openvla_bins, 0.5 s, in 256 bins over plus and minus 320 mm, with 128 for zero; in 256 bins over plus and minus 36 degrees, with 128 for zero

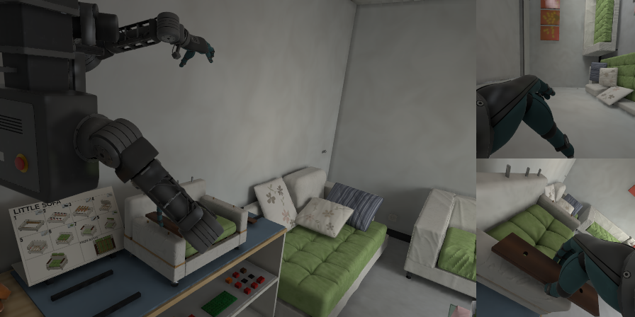R -288 257 1262, -9 97 24, 63 -13 77, 44, tips 15 18 124, 21 78 125, 4 78 125, -13 78 122. L -161 -375 1201, -20 30 93, -92 27 -29, 96, tips 15 12 123, 21 -106 124, 4 -106 125, -13 -107 122. Base. Camera 864, 9 -96 -25

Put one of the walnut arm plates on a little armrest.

115 127 140 128 127 127 79 128 128 128 128 128 128 128 128 128 128 128 128 128 128 128 128 128 128 255 128 128 128 128 128 128 128 128 128 128 128 128 128 128 128
